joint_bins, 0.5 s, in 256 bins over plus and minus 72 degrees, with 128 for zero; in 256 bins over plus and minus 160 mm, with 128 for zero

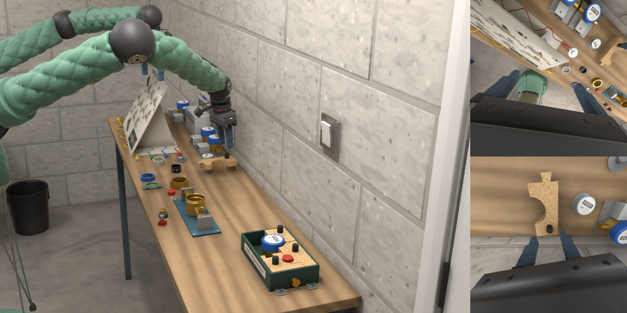R joints -46 135 29 97 113 -57 37, 826 -433 104, 12 -2 -99, 9 100 -1, 44. L joints 109 16 -87 93 -72 97 -101, 714 -130 310, 0 0 -100, 0 -100 0, 110. Torso joints 593. Camera -301 -1971 764, 57 75 -35, 80 -60 0

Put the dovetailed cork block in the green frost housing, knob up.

126 129 128 128 127 130 129 101 128 128 128 128 128 128 128 255 128
